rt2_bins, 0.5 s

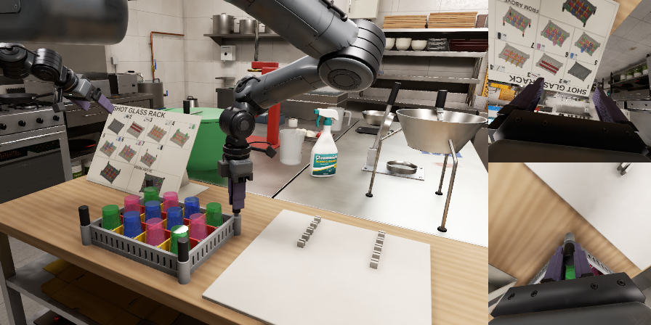R 322 -237 943, 1 -1 -100, -70 -71 0, 20. L 423 309 1131, 77 0 -64, 0 100 0, 94. Base. Camera -406 -550 1307, 88 36 -31, 38 -92 3

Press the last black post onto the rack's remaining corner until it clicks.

0 128 128 115 128 128 128 252 128 128 128 128 128 128 0 128 128 128
